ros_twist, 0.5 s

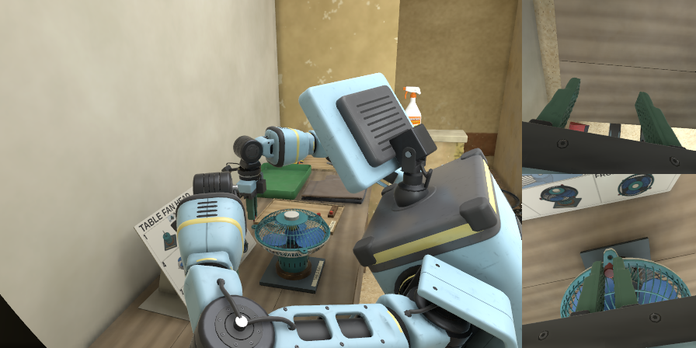R 594 -112 193, 0 0 -100, 14 -99 0, 12. L 465 251 222, -1 0 -100, 0 -100 0, 66. Base. Camera 74 791 692, 44 -83 -33, -89 -45 -6

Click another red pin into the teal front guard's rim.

right_twist: {linear: {x: 0.002, y: -0.001, z: -0.016}, angular: {x: 0.00, y: 0.00, z: 0.00}}
right_gripper: {position: 0.000}
left_twist: {linear: {x: 0.000, y: 0.000, z: 0.000}, angular: {x: 0.00, y: 0.00, z: 0.00}}
left_gripper: {position: 0.066}
cmd_vel: {linear: {x: 0.000, y: 0.000}, angular: {z: 0.000}}
